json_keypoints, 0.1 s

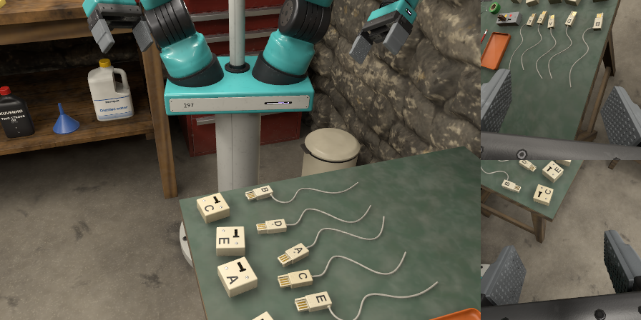R 497 -245 309, 65 38 -66, 68 -68 27, 82. L 483 272 276, 64 -53 -55, -76 -38 -53, 94. Camera 1315 -56 626, -79 4 -61, 5 100 0
{"right": {"points": [419.5, -290.8, 388.4, 462.3, -210.0, 295.4, 532.1, -279.4, 323.4]}, "left": {"points": [406.2, 335.2, 342.8, 440.0, 250.4, 246.3, 526.9, 293.4, 306.2]}}

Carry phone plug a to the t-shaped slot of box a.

{"right": {"points": [452.5, -263.6, 379.1, 484.9, -185.2, 281.5, 558.4, -241.4, 308.4]}, "left": {"points": [406.3, 335.3, 342.7, 440.0, 250.4, 246.3, 527.0, 293.4, 306.1]}}
